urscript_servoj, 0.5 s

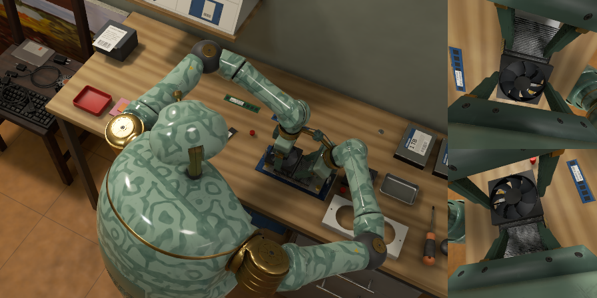R joints 79 29 -71 86 125 -89 -33, 526 -43 52, -19 56 -81, 95 32 0, 60. L joints 115 12 -112 92 126 -83 29, 502 20 74, 0 0 -100, -95 -32 0, 91. Torso joints 218. Base. Camera -265 -467 1419, 40 39 -83, 73 -69 2
servoj([1.3723, 0.5077, -1.2346, 1.4963, 2.1742, -1.5563, -0.5811]) # right
rq_move(116) # right
servoj([2.0146, 0.2035, -1.9587, 1.6080, 2.1929, -1.4556, 0.5019]) # left
rq_move(45) # left
set_torso([0.218])
set_base([0.000, 0.000, 0.0000])

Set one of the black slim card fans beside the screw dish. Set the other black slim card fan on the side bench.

servoj([1.3543, 0.5020, -1.2416, 1.4942, 2.1369, -1.5397, -0.5911]) # right
rq_move(115) # right
servoj([2.0199, 0.2047, -1.9543, 1.5989, 2.2061, -1.4664, 0.4939]) # left
rq_move(69) # left
set_torso([0.217])
set_base([0.000, 0.000, 0.0003])
